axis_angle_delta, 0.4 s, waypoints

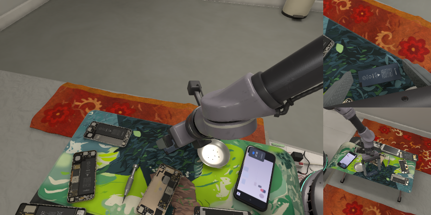R 482 445 462, 47 -1 -88, -1 -100 0, 105. Camera 232 648 941, 57 -34 -75, -51 -86 0

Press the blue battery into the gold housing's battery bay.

position: 0.0 0.0 -1.7; rotation: 0.55 0.83 -0.05 0.5
